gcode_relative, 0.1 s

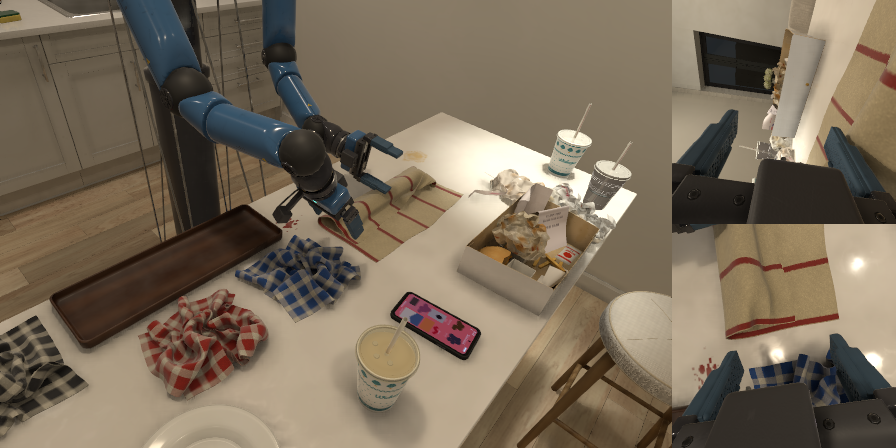R 607 -91 1010, 0 50 -87, 100 -1 0, 94. L 576 124 1024, 99 13 -11, -11 -1 -99, 94. Base. Camera 1044 -642 1560, -49 61 -63, 73 68 9

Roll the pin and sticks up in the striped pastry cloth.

T2 G91 G1 X-0.1 Y0.2 Z-1.4
